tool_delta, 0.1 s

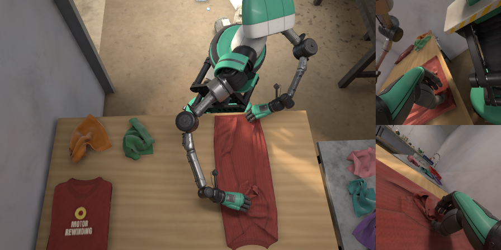R 265 1338 181, 47 88 -9, 86 -48 -17, 27, tips 15 26 124, 21 68 125, 4 68 125, -13 68 121, -27 70 109. L 358 1347 644, -15 99 -1, 98 15 9, 18, tips 15 -30 125, 21 -64 125, 4 -63 125, -12 -65 122, -28 -66 109. Base. Camera 2176, 0 92 40, 100 0 0

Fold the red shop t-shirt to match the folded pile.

R501499500505501499504t500499500i500502500m500502500r500502500l500502500 L500498501503500500503t500501500i500499500m500498500r500500500l500500500 B500500500
